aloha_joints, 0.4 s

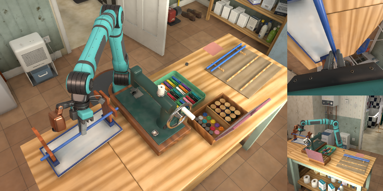R joints 63 7 83 -2 67 43, 392 -673 164, 15 -35 -92, 94 -24 24, 10. Camera 878 -945 996, -35 53 -77, 83 55 0
[1.107, 0.114, 1.453, -0.027, 1.178, 0.755, 0.09]

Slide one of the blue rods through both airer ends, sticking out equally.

[1.105, 0.113, 1.455, -0.026, 1.178, 0.756, 0.00]
